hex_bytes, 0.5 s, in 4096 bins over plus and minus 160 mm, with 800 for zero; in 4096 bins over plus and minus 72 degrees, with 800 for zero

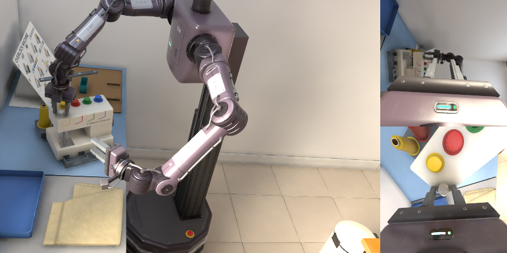R -347 1047 1331, 0 100 1, 99 0 -12, 40. L -150 903 992, -78 0 63, 0 -100 1, 32. Base. Camera 1282, 11 61 79, 98 -18 0

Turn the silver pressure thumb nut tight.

7FA8027FA80C7FD188A38800800800800800800B4D800800800
